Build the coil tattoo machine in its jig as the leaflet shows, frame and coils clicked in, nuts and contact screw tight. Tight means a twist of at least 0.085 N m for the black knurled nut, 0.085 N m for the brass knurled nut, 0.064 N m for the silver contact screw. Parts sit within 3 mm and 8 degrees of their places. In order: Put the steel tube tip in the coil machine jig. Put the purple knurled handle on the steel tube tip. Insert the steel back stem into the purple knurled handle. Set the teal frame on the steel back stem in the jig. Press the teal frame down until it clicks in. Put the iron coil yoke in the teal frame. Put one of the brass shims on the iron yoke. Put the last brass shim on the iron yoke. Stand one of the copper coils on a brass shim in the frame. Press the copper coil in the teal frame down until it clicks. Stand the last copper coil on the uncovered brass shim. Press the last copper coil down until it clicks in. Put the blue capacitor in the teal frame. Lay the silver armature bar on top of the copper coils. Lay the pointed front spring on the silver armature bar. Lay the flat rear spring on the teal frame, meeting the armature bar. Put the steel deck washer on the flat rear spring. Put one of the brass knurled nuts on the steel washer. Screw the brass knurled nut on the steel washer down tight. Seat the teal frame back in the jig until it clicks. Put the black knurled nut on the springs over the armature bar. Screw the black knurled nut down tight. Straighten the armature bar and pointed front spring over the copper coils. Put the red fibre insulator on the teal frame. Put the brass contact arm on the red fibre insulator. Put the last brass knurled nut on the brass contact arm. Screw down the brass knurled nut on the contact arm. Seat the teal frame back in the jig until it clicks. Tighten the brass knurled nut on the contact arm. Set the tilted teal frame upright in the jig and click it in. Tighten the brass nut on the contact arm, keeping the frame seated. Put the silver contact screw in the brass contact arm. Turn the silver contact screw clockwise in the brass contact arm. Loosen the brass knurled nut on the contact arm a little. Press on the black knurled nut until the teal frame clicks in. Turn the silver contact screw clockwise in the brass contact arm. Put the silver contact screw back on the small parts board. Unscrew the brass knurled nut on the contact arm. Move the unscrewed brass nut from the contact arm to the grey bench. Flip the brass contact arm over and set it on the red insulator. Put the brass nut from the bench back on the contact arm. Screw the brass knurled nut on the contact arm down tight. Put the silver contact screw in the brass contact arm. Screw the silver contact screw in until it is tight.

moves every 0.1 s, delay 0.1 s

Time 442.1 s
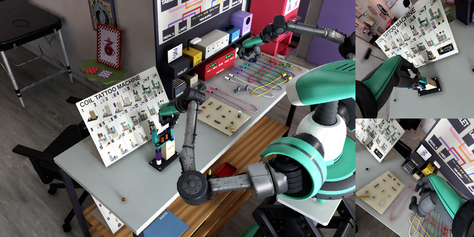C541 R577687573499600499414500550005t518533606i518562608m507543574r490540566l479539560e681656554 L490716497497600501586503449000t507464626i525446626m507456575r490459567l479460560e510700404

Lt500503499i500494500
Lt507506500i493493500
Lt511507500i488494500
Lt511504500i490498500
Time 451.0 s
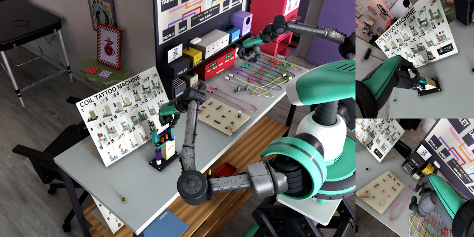C541 R577687574499600499414500550005t518533606i518562608m507543574r490540566l479539560e681656554 L490716497497600501586503448000t512464626i523446624m506456572r490460565l479460558e510700405

Lt491499499i504497501
Lt491500498i506495500
Lt497501499i503495500
L500500500t504505500i497494500
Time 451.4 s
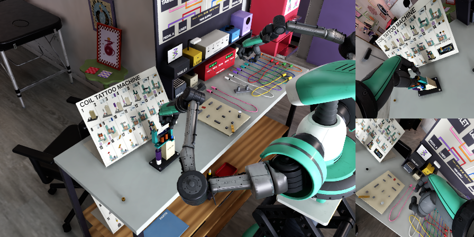C541 R576687573500600499414500550005t518533606i518562608m507543574r490540566l479539560e681656554 L489716497497600501586503449000t504463625i527444625m506456572r490460565l479460558e510700404

Lt510507500i491494500
Lt512506500i489495500
Lt509501500i492499500
Lt504495499i496505499
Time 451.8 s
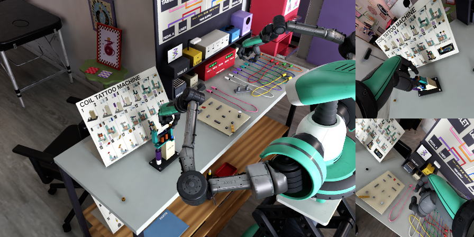C541 R576687573500600499414500550005t518533606i518562608m507543574r490540566l479539560e681656554 L489716497497600501586503449008t512469625i520437625m506456572r490460565l479460558e510700404

Lt502490498i500510498
Lt500489498i501511498
Lt498491498i501509498
Lt498491498i502509498
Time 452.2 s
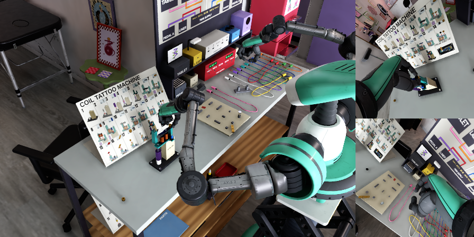C541 R576687573500600499414500550005t518533606i518562608m507543574r490540566l479539560e681656554 L489716497497600501586503449002t516466625i516441625m506456572r490460565l479460558e510700404

Lt498491497i503509497
Lt497490497
Lt497489498i504509497
Li503509497
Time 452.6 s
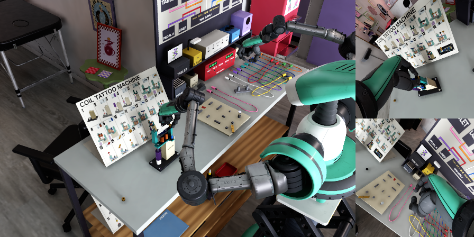C541 R576687573500600499414500550005t518533606i518562608m507543574r490540566l479539560e681656554 L489716497497600501586503449001t514466625i518442625m506456572r490460565l479460558e510700404

Lt497488498i503510497
Lt497488498
Li500508498
Lt492498499i503498501
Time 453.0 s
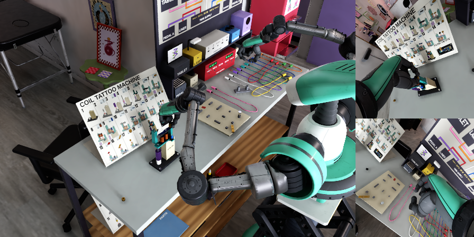C541 R577687574499600499414500550005t518533606i518562608m507543574r490540566l479539560e681656554 L490716497497600501586503448000t512464626i523447624m506456572r490460565l479460558e510700405

Lt490500499i505495501
Lt492501499i505494501
Lt500503499i499494500
Lt508506499i493493500
